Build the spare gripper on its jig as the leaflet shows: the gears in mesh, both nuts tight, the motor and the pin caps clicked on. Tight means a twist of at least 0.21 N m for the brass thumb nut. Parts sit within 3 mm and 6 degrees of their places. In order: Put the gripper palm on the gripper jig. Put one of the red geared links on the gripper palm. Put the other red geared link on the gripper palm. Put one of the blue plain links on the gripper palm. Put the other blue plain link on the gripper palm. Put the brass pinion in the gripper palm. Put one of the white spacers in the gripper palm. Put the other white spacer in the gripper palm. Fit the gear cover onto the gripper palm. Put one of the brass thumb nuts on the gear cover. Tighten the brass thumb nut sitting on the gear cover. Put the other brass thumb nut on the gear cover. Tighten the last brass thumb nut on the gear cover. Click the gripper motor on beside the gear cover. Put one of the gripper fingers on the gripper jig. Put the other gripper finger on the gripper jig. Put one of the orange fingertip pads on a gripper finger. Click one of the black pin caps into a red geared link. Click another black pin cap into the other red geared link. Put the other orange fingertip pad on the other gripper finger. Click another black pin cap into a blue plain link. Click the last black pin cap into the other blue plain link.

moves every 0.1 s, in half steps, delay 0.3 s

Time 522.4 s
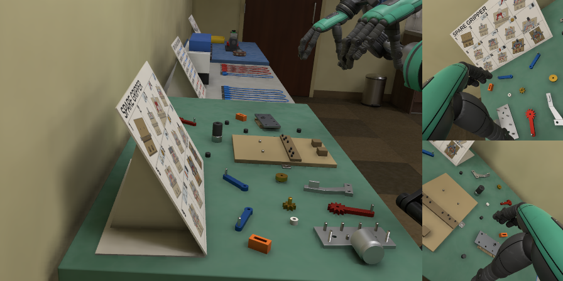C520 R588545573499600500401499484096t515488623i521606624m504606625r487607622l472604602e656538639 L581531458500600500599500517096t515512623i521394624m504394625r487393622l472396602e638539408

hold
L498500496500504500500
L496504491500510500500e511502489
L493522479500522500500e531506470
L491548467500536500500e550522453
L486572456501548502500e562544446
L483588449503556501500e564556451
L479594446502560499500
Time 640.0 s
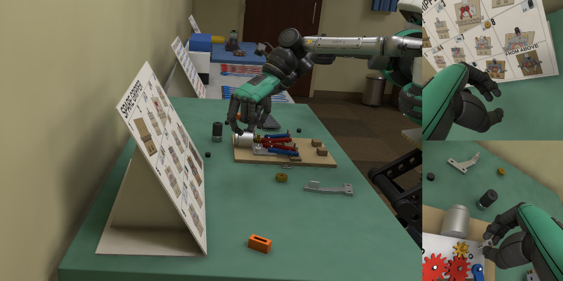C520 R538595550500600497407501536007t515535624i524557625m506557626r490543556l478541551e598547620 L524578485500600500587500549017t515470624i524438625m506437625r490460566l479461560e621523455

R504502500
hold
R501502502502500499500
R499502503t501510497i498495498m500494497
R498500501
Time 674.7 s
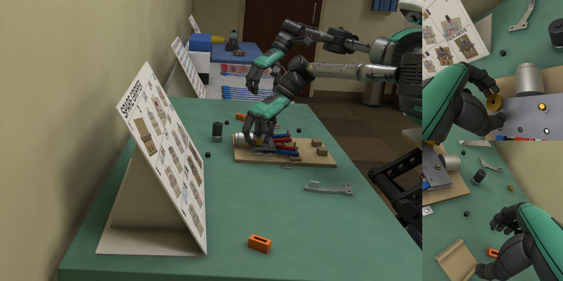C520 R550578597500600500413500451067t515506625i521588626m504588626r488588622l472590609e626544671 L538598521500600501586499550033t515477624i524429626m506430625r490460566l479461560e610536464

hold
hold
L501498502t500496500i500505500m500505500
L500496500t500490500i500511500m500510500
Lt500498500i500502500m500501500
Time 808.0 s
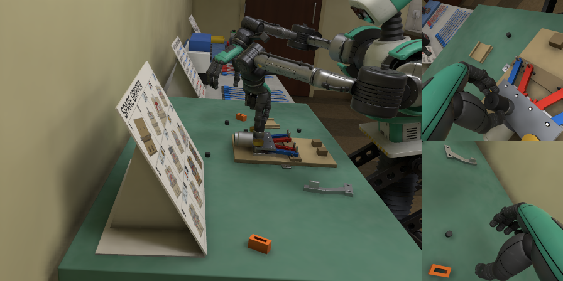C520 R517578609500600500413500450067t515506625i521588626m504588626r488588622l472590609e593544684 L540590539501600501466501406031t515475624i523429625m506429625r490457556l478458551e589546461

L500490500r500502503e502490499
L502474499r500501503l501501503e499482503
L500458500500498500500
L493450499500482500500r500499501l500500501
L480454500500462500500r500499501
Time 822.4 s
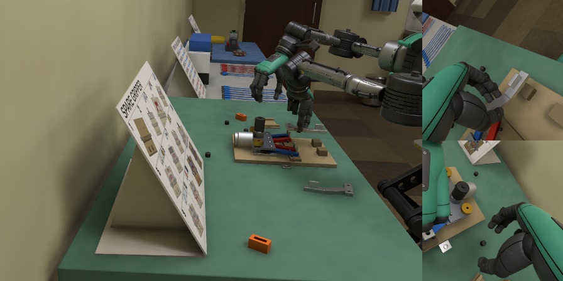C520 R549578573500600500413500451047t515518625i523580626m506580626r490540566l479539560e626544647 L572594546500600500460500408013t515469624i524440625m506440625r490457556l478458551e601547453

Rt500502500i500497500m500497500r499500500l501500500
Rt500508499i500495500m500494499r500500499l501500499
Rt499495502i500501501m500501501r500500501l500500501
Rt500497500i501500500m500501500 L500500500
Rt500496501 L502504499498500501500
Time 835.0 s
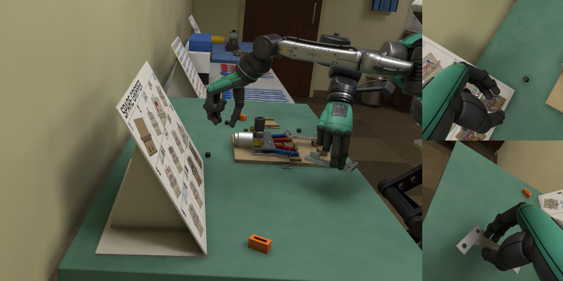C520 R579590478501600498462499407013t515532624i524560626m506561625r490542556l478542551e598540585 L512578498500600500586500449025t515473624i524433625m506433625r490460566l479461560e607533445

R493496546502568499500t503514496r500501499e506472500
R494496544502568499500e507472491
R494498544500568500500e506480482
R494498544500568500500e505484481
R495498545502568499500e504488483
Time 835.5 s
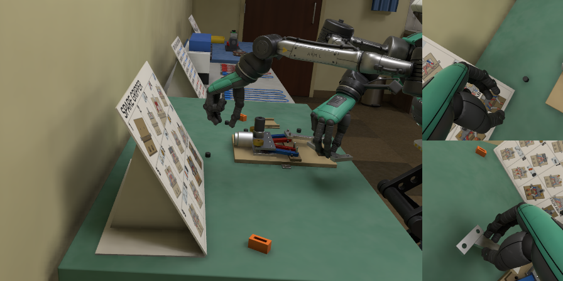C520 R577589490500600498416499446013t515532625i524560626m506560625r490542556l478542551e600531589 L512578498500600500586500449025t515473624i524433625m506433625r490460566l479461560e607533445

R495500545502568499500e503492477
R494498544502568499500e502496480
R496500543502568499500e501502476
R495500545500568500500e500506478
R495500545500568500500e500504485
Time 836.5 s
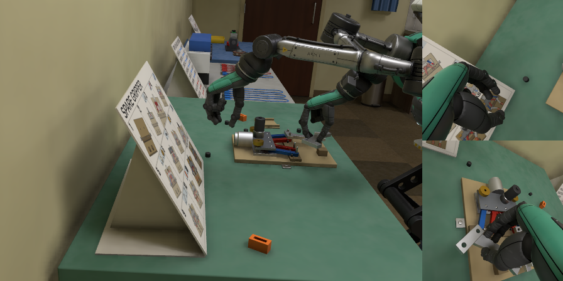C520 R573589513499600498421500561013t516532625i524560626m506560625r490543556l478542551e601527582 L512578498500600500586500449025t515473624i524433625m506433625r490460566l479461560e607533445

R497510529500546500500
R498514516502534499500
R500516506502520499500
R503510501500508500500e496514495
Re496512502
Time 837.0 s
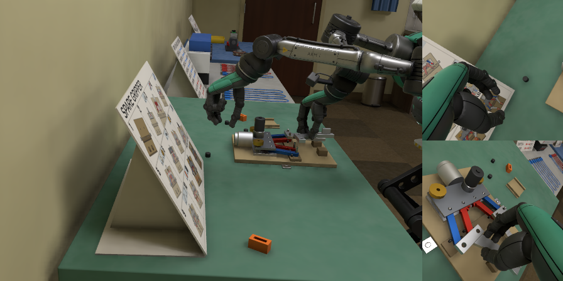C520 R572591523498600498463501593013t516532625i524560626m506560625r490543556l478542551e601528581 L512578498500600500586500449025t515473624i524433625m506433625r490460566l479461560e607532445

R500500500
R500498500500500500500
Rt501514496i498491497m499495498
R499504503500496500500e502492504
R495508504498492501500e502486506
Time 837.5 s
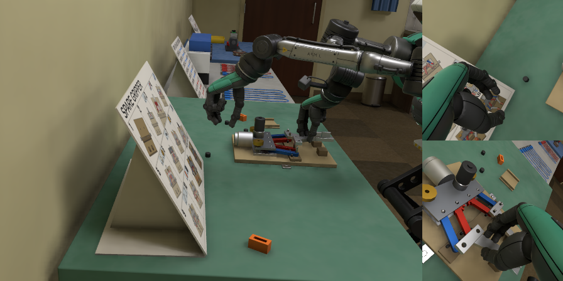C520 R572593524498600498472501596013t516532625i524560626m506560625r490543556l478542551e600532580 L512577498500600500586500449025t515473624i524433625m506433625r490460566l479461560e607532445

R496508506e503486507
R500506504500498500500e503488503
R501504502e502492495
R499502498
R498500496
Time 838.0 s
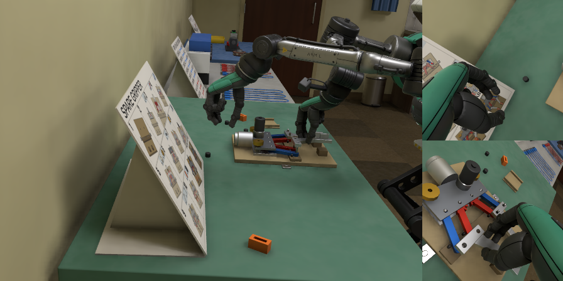C520 R571595525498600498469502595013t516532625i523560626m506560625r490543556l478542551e600530581 L512578498500600500586500449025t515473624i524433625m506433625r490460566l479461560e607533445

R501500497
R504500500
R505500502
R502500504
R499502503
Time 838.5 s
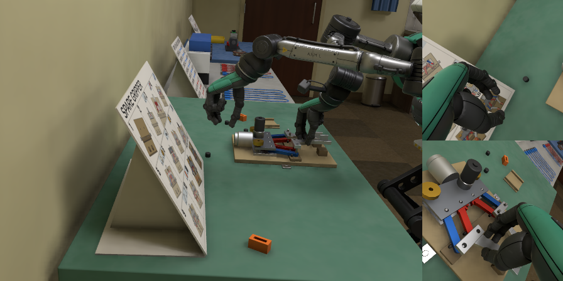C520 R571595525498600498468501595013t515532625i523560626m506560625r490543556l478542551e601529580 L512578498500600500586500449025t515473624i524433625m506433625r490460566l479461560e607533445

hold
R499500498
hold
R502500499
hold
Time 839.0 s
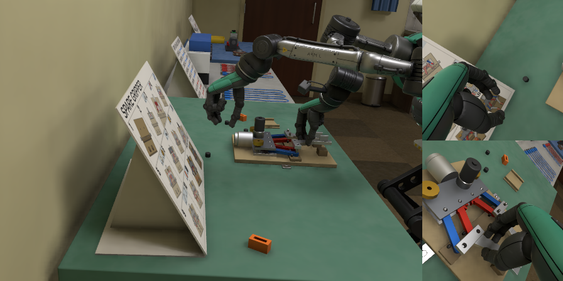C520 R572596525498600498468501595013t515532625i523560626m506560625r490543556l478542551e601529581 L512578498500600500586500449025t515473624i524433625m506433625r490460566l479461560e607533445

hold
R500498500
R500500500
R500506500
R500512500
R500514500
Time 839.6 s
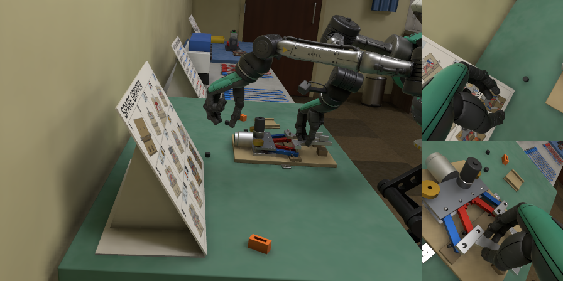C520 R572596525498600498468501595013t515532625i523560626m506560625r490543556l478542551e601529580 L512578498500600500586500449025t515473624i524433625m506433625r490460566l479461560e607533445

R502514499e496518500
Re496514502
hold
R500500500
Rt500514496
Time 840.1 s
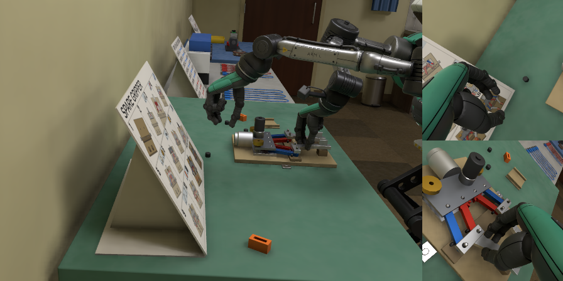C520 R572599525498600498469501595013t515532625i523560626m506560625r490543556l478542551e600532580 L512578498500600500586500449025t515473624i524433625m506433625r490460566l479461560e607533445

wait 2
Rt501507498i500495498m500498499
Rt501500500i501500500m500499500
Rt500499500i500501500m500501500
Rt500499500i499502500m500502500
Rt500498500i499502500m500503500
Rt500497500i500503500m500503500
Rt500493500i500508500m500507500r500498504l501498502
Rt500495500l501498503
Rr500498507l501498506
Ri500501500
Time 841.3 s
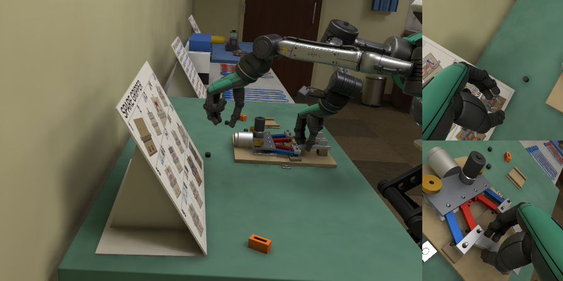C520 R571599525498600498468501595020t515528625i523563626m506564625r490543556l478542551e600532580 L512578498500600500586500449025t515473624i524433625m506433625r490460566l479461560e607533445

Rr500500504l500499503
Rr500500502l500500502
Rr500500502l500500502
Rr500500502
hold
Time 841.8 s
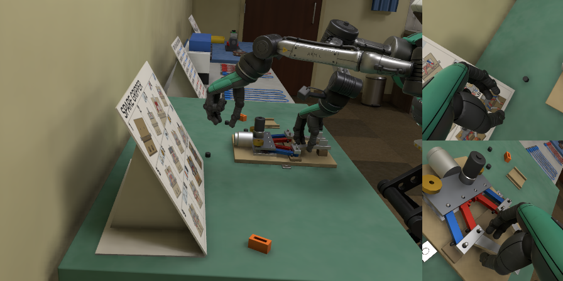C520 R571599525498600498468501595031t515524625i523570626m506570625r490541564l479539557e600532580 L512578498500600500586500449025t515473624i524433625m506433625r490460566l479461560e607533445

hold
R501498502
hold
R500496500
R500492500
R500480500500498500500
R501464502500494500500e509464501
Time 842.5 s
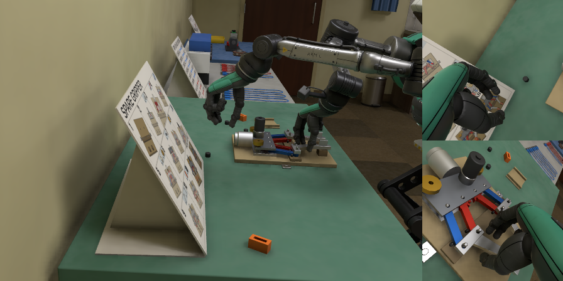C520 R572599525498600498468501595031t515523625i523570626m506570625r490541566l479539559e600532580 L512578498500600500586500449025t515473624i524433625m506433625r490460566l479461560e607533445

R493458520500482500500e511450521
R479462552502464499500e510456565
R463476583502446499500e512468606
R454486602502436499500e521474628
R452496609502432499500m501500500e533486640
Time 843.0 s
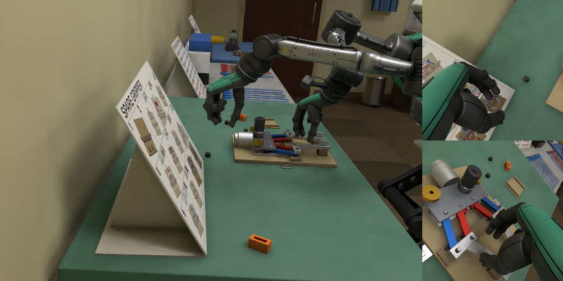C520 R570592527498600498460501591031t515523625i523570626m506570625r490541566l479539559e601526582 L513578497500600500586500449025t515473624i524433625m506433625r490460566l479461560e607533445

R452498609502432499500e544508651
R452500609502430499500
R453500611502430499500
R453502611502430499500
R450500610500432500500
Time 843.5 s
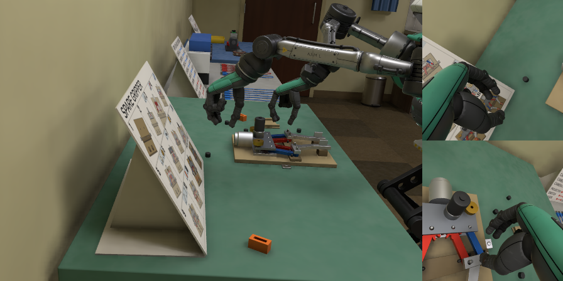C520 R558590554499600498415500553031t515523625i523570626m507570625r490541566l479539559e608522616 L512578498500600500586500449025t515473624i524433625m506433625r490460566l479461560e607533445

R450500610500432500500e574536579
R451500607500432500500e563530558
R454500604500434500500
R455502599499438498500
R457504594499440498500
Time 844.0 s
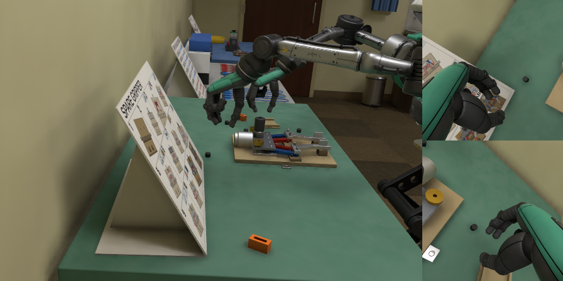C520 R546590583500600499400500493031t515523625i523570626m507570625r490541566l479539559e627531645 L512578498500600500586500449025t515473624i524433625m506433625r490460566l479461560e607533445

R460512582500446500500
R469520565499454503500
R483528537499468503500
R494528516501480502500
R499518503
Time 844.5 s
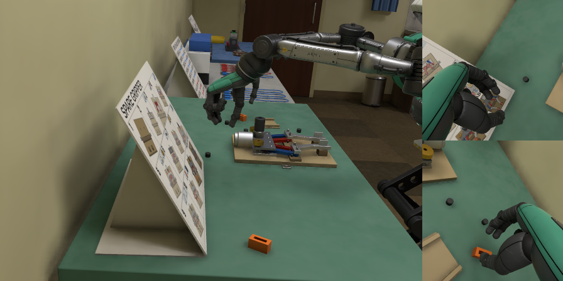C520 R534592607500600499417500444031t515523625i523570626m507570625r490541566l479539559e632538650 L512578498500600500586500449025t515473624i524433625m506433625r490460566l479461560e607533445

hold
R502500499500500500500
hold
hold
R499510498
R500522496
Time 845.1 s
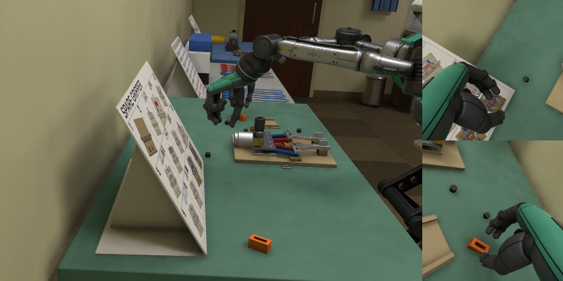C520 R533596610500600498425499434031t515523625i523570626m507570625r490541566l479539559e630542649 L512578498500600500586500449025t515473624i524433625m506433625r490460566l479461560e607533445

R500532496e497502497
R501534497
R500530500
R502524499
hold
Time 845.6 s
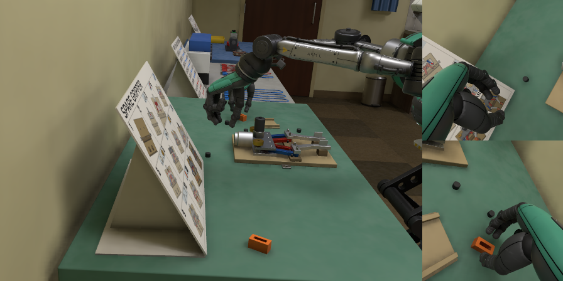C520 R533601610500600498425499434031t515523625i523570626m507570625r490541566l479539559e629543649 L512578498500600500586500449025t515473624i524433625m506433625r490460566l479461560e607533445

R500502500
hold
hold
Rt500504500i500496500m500497500
Rt500507500i500493500m500495500
Rm500495500
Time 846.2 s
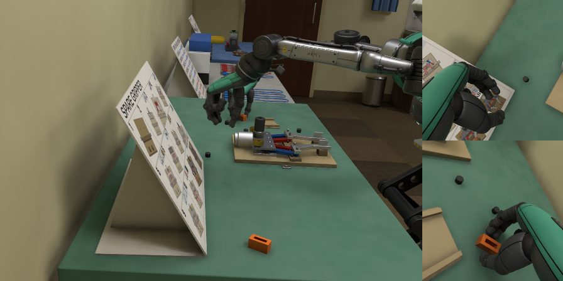C520 R533605610500600498425499434031t515523625i523570626m507570625r490541566l479539559e629544649 L512578498500600500586500449025t515473624i524433625m506433625r490460566l479461560e607532445

Rt500506500i500493500m500495500
Rt500506500i500493500m500495500
Rt500506500i500493500m500495500
Rt500501499i500499499m500497500
Rt501507498i499495498m499498499
Rt501513496i499494498m499496498r500500497l500500498
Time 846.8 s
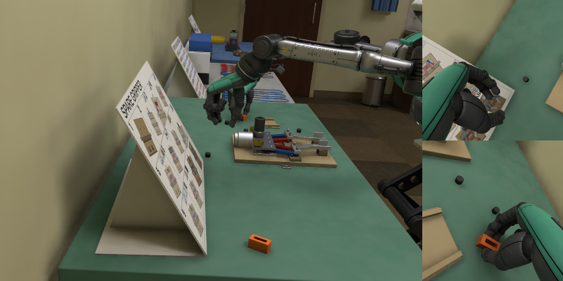C520 R533605610500600498425499434016t515531625i524561626m507563625r490541566l479539559e629544649 L512578498500600500586500449025t515473624i524433625m506433625r490460566l479461560e607532445

Rt502517495i499492497m499495497l501500497
Rt502516495r500500497
Ri499492497r500500497l501501497
Rt502514496r500500497
Rm500494498r500500497l500500498
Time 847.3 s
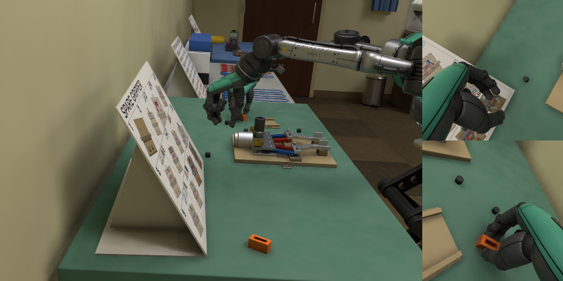C520 R533605610500600498425499434013t515532625i524560626m506561625r490541563l479539557e629544649 L512578498500600500586500449025t515473624i524433625m506433625r490460566l479461560e607533445

R500498500r500500497l500500498
R500492500
R502486499
R502476499r499501498l500501498
R500468500
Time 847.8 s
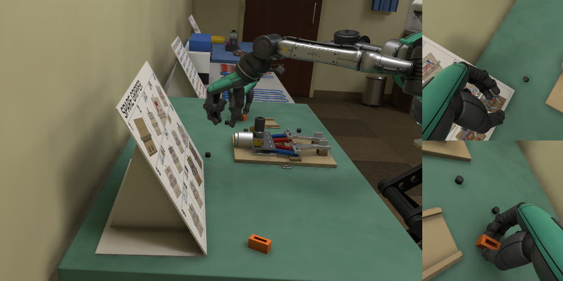C520 R533605610500600498425499434013t515532625i524560626m506561625r490540559l479540554e629544649 L512578498500600500586500449025t515473624i524433625m506433625r490460566l479461560e607532445

R500466500
R500472500r500501499l500501499
R501484502
hold
R500498500
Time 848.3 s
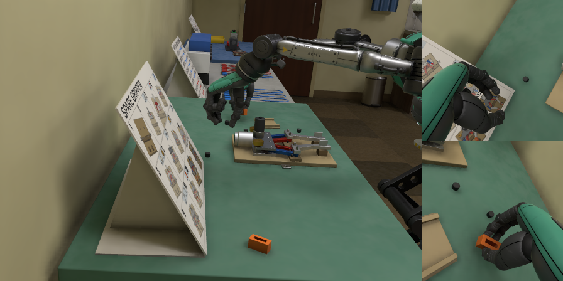C520 R533599609499600498425499434013t515532625i524560626m506561625r490541557l478541551e629542649 L512578498500600500586500449025t515473624i524433625m506433625r490460566l479461560e607532445

hold
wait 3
R501500497
hold
hold
hold
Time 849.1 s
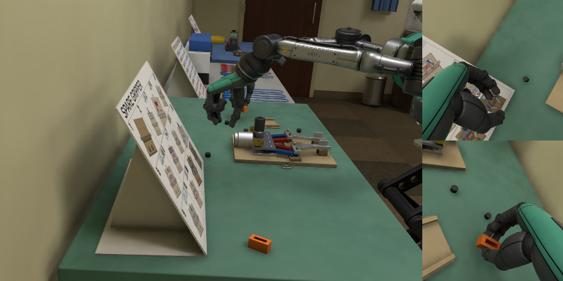C520 R533597610500600498425499434013t515532625i524560626m506561625r490542556l478542551e629542649 L512578498500600500586500449025t515473624i524433625m506433625r490460566l479461560e607532445

R507484491500494500500
R519472477500490500500
R540472451500482500500
R561482427500474500500e517488510
R576488407500468500500
R582488401500464500500
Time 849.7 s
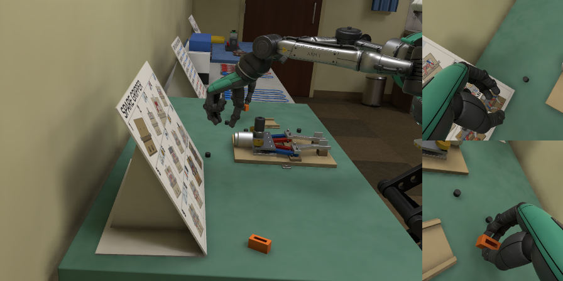C520 R534594607500600498427499431013t515532625i524560626m506561625r490542556l478542551e630541649 L512578498500600500586500449025t515473624i524433625m506433625r490460566l479461560e607532445

R584490395499462498500
R586490395499462498500e497492497
R586490395499464498500e487488490
R586490395500464500500e481490486
R584492395500464500500t503514495i498491497m500494497r500501500e471488477
